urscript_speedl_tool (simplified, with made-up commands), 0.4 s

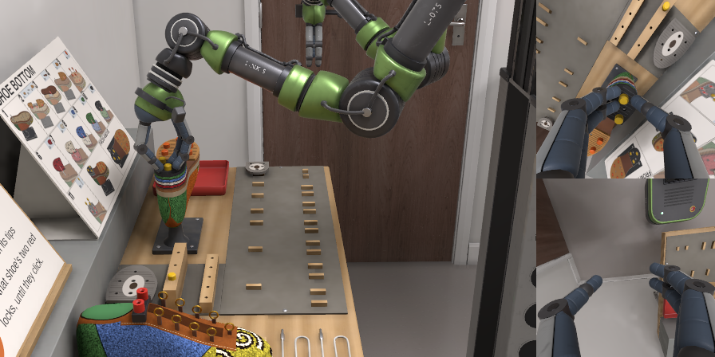R 110 467 1798, 0 100 0, -2 0 -100, 65, tips 0 -41 145, 12 41 147, -12 40 147. L -197 512 1215, 3 100 2, -87 4 -50, 14, tips 0 16 146, 12 -15 147, -12 -15 147. Base. Camera 710, -1 41 91, 100 1 0

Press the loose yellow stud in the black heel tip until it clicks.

right: speedl(in_tool([0.000, 0.000, 0.000, 0.00, 0.00, 0.00]), a=5)
right: rq_move(124)
right: set_thumb([0.000, 0.000, 0.000])
right: set_index([0.000, 0.000, 0.000])
right: set_middle([0.000, 0.000, 0.000])
left: speedl(in_tool([-0.003, -0.009, -0.026, 0.00, 0.00, 0.00]), a=5)
left: rq_move(224)
left: set_thumb([0.000, 0.000, 0.000])
left: set_index([0.000, 0.000, 0.000])
left: set_middle([0.000, 0.000, 0.000])
set_base([0.000, 0.000, 0.000])
